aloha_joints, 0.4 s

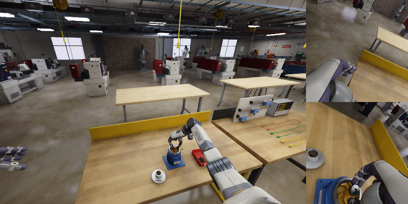R joints 34 43 8 49 63 -82 -71, 565 -556 1015, 0 0 -100, 78 62 0, 29, tips 15 24 124, 23 68 125, 6 68 125, -10 40 66, -21 39 59. L joints 43 18 -3 107 48 -92 60, 612 144 1314, 9 -81 -58, -97 -20 14, 96, tips 15 12 123, 21 -106 124, 4 -106 125, -13 -107 122, -28 -104 102. Torso joints 897. Base. Camera 125 -53 1644, 75 -53 -40, -57 -82 0
[0.743, 0.306, -0.056, 1.862, 0.843, -1.613, 1.050, 1.00, 0.015, 0.012, 0.123, 0.021, -0.106, 0.124, 0.004, -0.106, 0.125, -0.013, -0.107, 0.122, -0.028, -0.104, 0.102, 0.588, 0.743, 0.142, 0.863, 1.106, -1.426, -1.239, 0.30, 0.015, 0.024, 0.124, 0.023, 0.068, 0.125, 0.006, 0.068, 0.125, -0.010, 0.040, 0.066, -0.021, 0.039, 0.059, 0.897, 0.000, 0.000, 0.000]

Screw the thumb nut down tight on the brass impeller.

[0.743, 0.306, -0.056, 1.862, 0.843, -1.613, 1.050, 1.00, 0.015, 0.012, 0.123, 0.021, -0.106, 0.124, 0.004, -0.106, 0.125, -0.013, -0.107, 0.122, -0.028, -0.104, 0.102, 0.583, 0.741, 0.145, 0.872, 1.103, -1.422, -1.226, 0.20, 0.015, 0.029, 0.124, 0.023, 0.064, 0.125, 0.006, 0.063, 0.125, -0.010, 0.040, 0.066, -0.021, 0.039, 0.059, 0.897, 0.000, 0.000, 0.000]
